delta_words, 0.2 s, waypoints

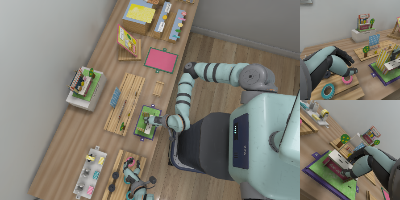R 3 914 140, -24 97 2, -93 -24 29, 24, tips 13 21 105, 18 57 105, 3 57 105. L -70 844 -49, 19 77 61, 95 0 -30, 15, tips 12 -26 105, 18 -53 105, 4 -53 105. Base. Camera 1809, 0 96 28, 100 0 0

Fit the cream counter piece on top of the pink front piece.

R down 1 tipleft 2 close 15t500511497i500494499m500496499 L right 0 tipaway 0 open 1t500500500i500500500m500500500 B500500500
